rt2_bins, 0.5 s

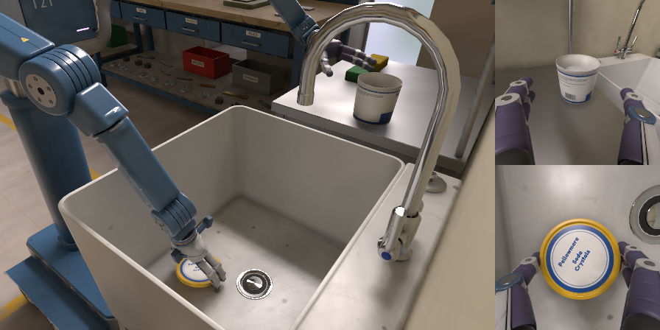R 545 -13 576, -2 24 -97, 100 5 -1, 108, tips 0 -61 147, 12 65 148, -12 65 148. L 640 532 962, 88 -42 -22, -43 -90 0, 126, tips 0 75 145, 12 -74 147, -12 -74 147. Camera 989 -414 1297, -49 66 -57, 80 60 1

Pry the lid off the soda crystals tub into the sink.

0 128 128 122 128 128 128 66 128 128 128 128 128 128 128 128 128 128 128 128 128 128 128 0 128 128 128 128 128 128 128 128 128
